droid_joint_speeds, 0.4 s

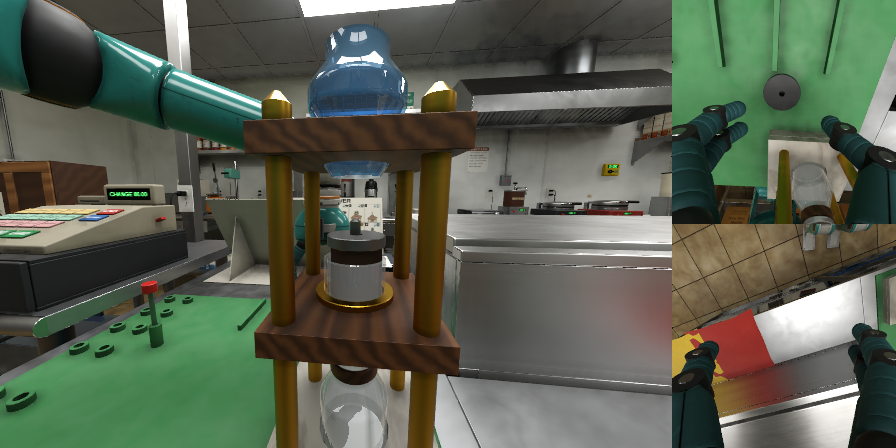R joints 104 89 -63 106 116 -108 -43, 377 -321 360, 0 0 -100, 0 100 0, 126, tips 0 -75 146, 12 74 147, -12 74 147. L joints 96 57 -91 88 -80 75 -23, 514 201 113, 0 0 -100, 30 -95 0, 74, tips 0 46 145, 12 -45 147, -12 -44 147. Torso joints 482. Base. Head 24 7. Camera 193 37 278, 91 40 -13, 40 -92 0

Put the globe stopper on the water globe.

[0.00, 0.00, 0.00, 0.00, 0.00, 0.00, 0.00, 0.00, 0.000, 0.000, 0.000, 0.000, 0.000, 0.000, 0.000, 0.000, 0.000, -0.18, -0.12, -0.07, -0.11, -0.14, -0.19, -0.05, 0.41, 0.000, 0.000, 0.000, 0.000, 0.000, 0.000, 0.000, 0.000, 0.000, -0.001, 0.000, 0.000, 0.000, 0.00, 0.00]
